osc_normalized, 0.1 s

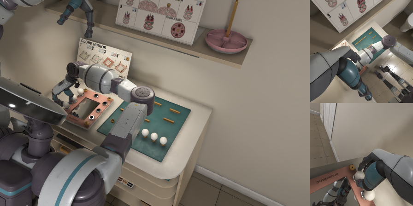R 544 355 78, 0 0 -100, -57 82 0, 29, tips 21 32 153, 35 82 155, 9 80 154. L 574 154 588, -68 0 -74, -71 27 65, 119, tips 21 14 152, 30 -130 154, 6 -130 154. Base. Camera -89 -512 1017, 65 28 -70, 42 -91 3

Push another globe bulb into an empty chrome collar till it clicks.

[0.001, 0.000, -0.020, 0.000, 0.000, 0.000, 0.77, 0.000, 0.000, 0.000, 0.000, 0.000, 0.000, 0.000, 0.000, 0.000, 0.000, 0.000, 0.000, 0.000, 0.000, 0.000, -1.00, 0.000, 0.000, 0.000, 0.000, 0.000, 0.000, 0.000, 0.000, 0.000, 0.000, 0.000, 0.000]
